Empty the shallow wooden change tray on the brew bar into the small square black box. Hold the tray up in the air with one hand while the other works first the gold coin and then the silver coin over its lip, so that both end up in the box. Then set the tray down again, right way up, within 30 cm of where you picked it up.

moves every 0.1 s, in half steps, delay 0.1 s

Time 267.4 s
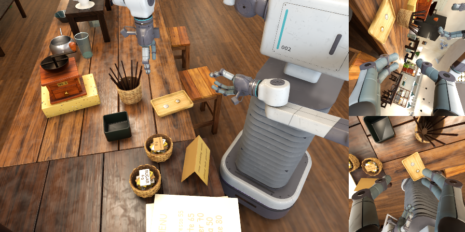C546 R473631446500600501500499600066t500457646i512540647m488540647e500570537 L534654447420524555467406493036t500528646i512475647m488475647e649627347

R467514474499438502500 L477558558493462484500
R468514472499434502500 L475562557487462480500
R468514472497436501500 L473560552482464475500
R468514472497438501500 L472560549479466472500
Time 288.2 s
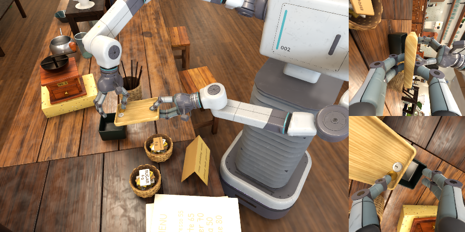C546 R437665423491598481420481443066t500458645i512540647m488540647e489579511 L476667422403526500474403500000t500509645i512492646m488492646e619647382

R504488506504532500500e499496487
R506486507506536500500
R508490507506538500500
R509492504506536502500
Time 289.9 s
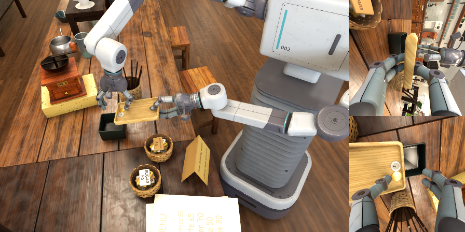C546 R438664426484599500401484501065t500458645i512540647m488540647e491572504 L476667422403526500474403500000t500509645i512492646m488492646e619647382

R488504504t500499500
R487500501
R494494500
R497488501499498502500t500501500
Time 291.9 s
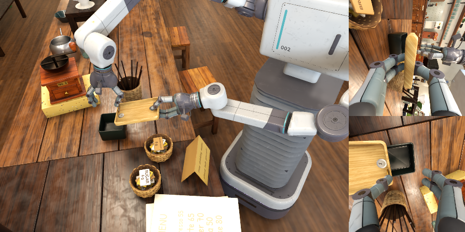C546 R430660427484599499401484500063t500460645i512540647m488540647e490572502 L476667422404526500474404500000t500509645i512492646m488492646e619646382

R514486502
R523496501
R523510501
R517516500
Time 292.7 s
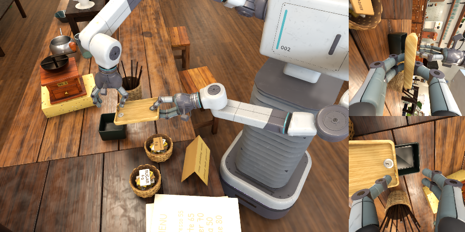C546 R434661427483599499401483500065t500458645i512540647m488540647e491571504 L476667422403526500474403500000t500509645i512492646m488492646e619647382

hold
R502504501
R500510500
R496510500
R489504500
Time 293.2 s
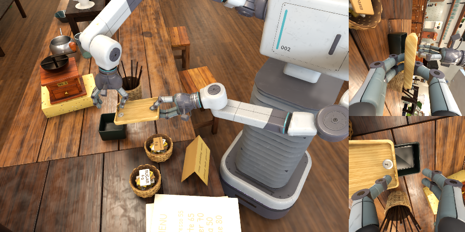C546 R434663427483599499401483500065t500458645i512540647m488540647e490572503 L476667422403526500474403500000t500509645i512492646m488492646e619647382

R488500502
R488498502
R491496501
R489498500500502500500
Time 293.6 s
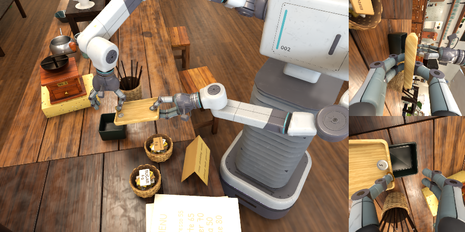C546 R431664427484599499401484500066t500457645i512540647m488540647e490573502 L476667422403526500474403500000t500509645i512492646m488492646e619647382

R488498502t500501500
R488498502500500500500
R488502502t500502500
R491504501
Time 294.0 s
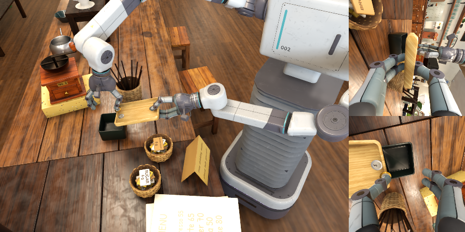C546 R428664427484599499401484501066t500457645i512540647m488540647e490574500 L476667422404526500474404500000t500509645i512492646m488492646e619646382

R494490500
R498470499
R514460497t500499500
R533462492
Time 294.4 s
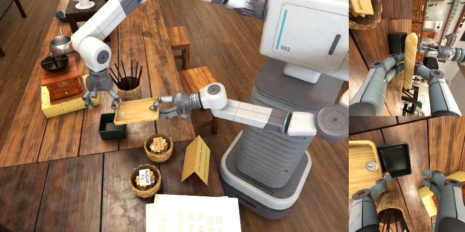C546 R426663427484599499401484500064t500459645i512540647m488540647e490574499 L476667422403526500474403500000t500509645i512492646m488492646e619646382

R542470487
R539480483e500496494
R527490487
R513496494
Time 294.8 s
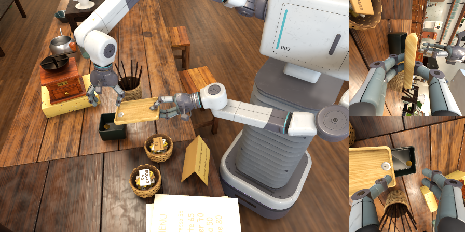C546 R433657424484599499401484500065t500458645i512540647m488540647e491571501 L476667422403526500474403500000t500509645i512492646m488492646e619647382

hold
hold
hold
R513502494
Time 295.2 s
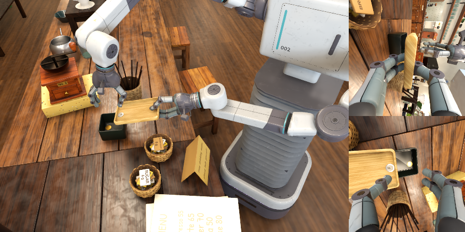C546 R434657423484599499401484501065t500458645i512540647m488540647e491571501 L476667422403526500474403500000t500509645i512492646m488492646e619647382

R522510487499498502500
R522518487
R517522490
R513524494
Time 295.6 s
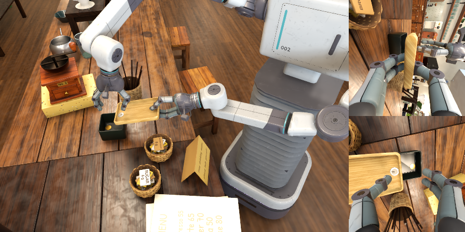C546 R438660421483599499401483500065t500458645i512540647m488540647e491571500 L476667422403526500474403500000t500509645i512492646m488492646e619647382

R507524499
R497516501
R491506501
R489502500
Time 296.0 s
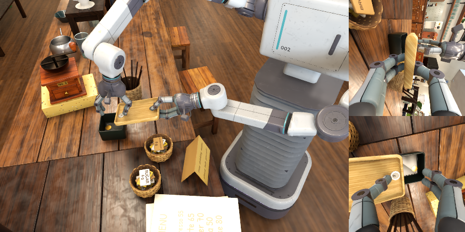C546 R437665420483599499401483500065t500458645i512540647m488540647e490572498 L476667422403526500474403500000t500509645i512492646m488492646e619647382

R487500501
R490494503
R495488502
R497486501
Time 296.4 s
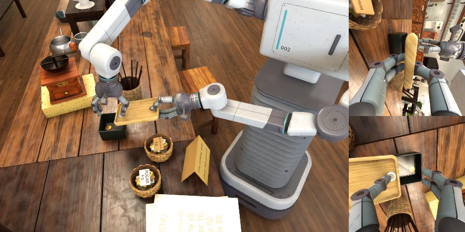C546 R435665420484599499401484500067t500456645i512540647m488540647e490573497 L476667422404526500474404500000t500509645i512492646m488492646e619647382

R497486501
R497488501
R497488501t500505501
R496490500
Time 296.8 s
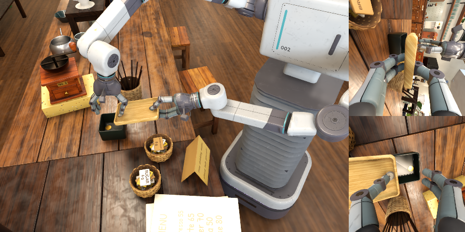C546 R434663420484599499401484500069t500455645i512540647m488540647e490573497 L476667422403526500474403500000t500509645i512492646m488492646e619647382

R496490500t500506500
R495494502t500505500
R495494502
R496494500t500503500
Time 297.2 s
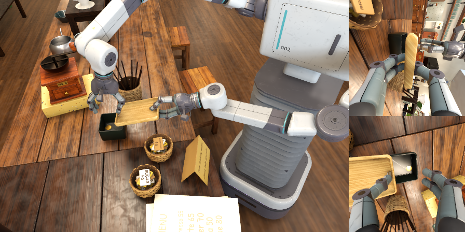C546 R432662420484599499401484500064t500459646i512540647m488540647e490573496 L476667422404527500473404500000t500509645i512492646m488492646e619646382

R496494500t500501500
R499494502
R502492501t500499500
R502488501t500498500
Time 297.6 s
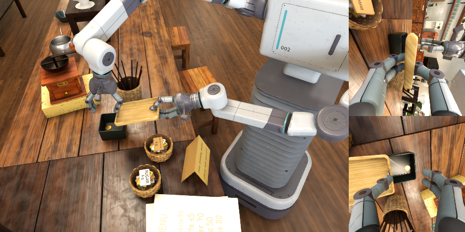C546 R431662420484599499401484500062t500461646i512540647m488540647e490573496 L476667422404527500473404500000t500509645i512492646m488492646e619646382

R502484501t500497500
R502480501
R506478500t500497500
R517482500t500499500
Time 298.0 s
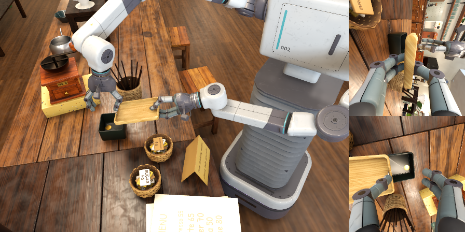C546 R431659420483599499401483500064t500459646i512540647m488540647e490572496 L476667422403526500474403500000t500509645i512492646m488492646e619647382

R525492502
R523506501
R516516502
R510514502
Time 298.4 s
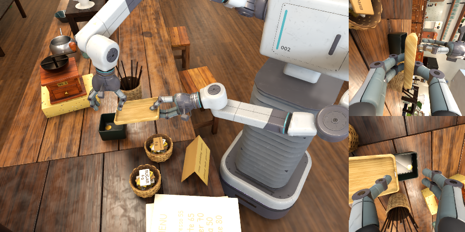C546 R434659420483599499401483500065t500458646i512540647m488540647e491571498 L476667422403526500474403500000t500509645i512492646m488492646e619647382

R504504500
hold
hold
hold
